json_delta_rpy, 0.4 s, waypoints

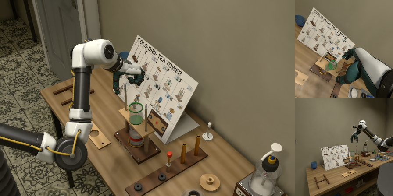R 474 -448 340, 0 0 -100, 92 -39 0, 70, tips 15 4 125, 23 89 125, 6 89 126, -10 40 66, -21 39 60. Base. Camera -334 -961 1148, 65 35 -67, 48 -88 0

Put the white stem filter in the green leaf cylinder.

{"arm": {"position": {"x": 0.0, "y": -4.6, "z": -1.8}, "rotation": {"roll": 0.2, "pitch": 0.0, "yaw": 0.0}, "thumb": {"thumb_x": 0.1, "thumb_y": -0.4, "thumb_z": -0.1}, "index": {"index_x": 0.0, "index_y": -0.2, "index_z": 0.0}, "ring": {"ring_x": -0.1, "ring_y": 0.3, "ring_z": -0.5}, "little": {"little_x": 0.3, "little_y": 0.0, "little_z": 0.1}}, "base": {"forward": 11.0, "left": -66.6, "turn_left": 1.7}}
